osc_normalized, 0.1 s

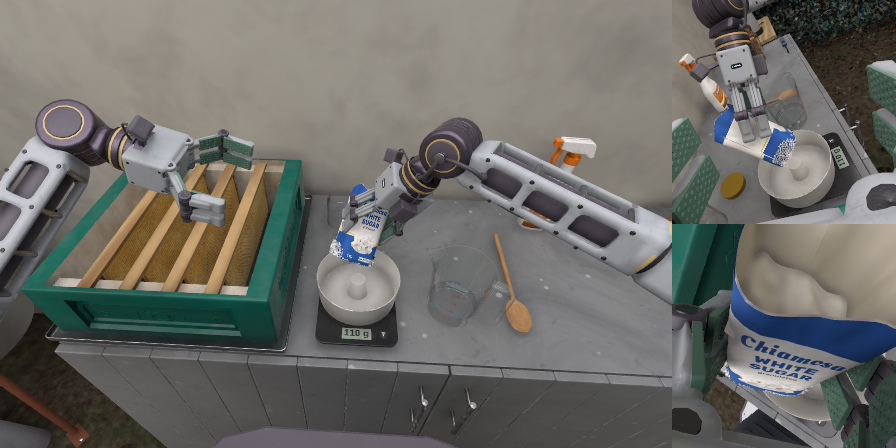R 600 -26 1006, 17 48 -86, 12 -88 -47, 72. L 515 173 1160, -6 -96 -28, -99 10 -11, 112. Camera 110 6 1465, 73 4 -68, 6 -100 0

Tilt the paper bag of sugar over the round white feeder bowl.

[-0.091, 0.034, -0.005, 0.043, 0.057, 0.031, -0.12, 0.000, 0.000, 0.000, 0.000, 0.000, 0.000, -1.00]
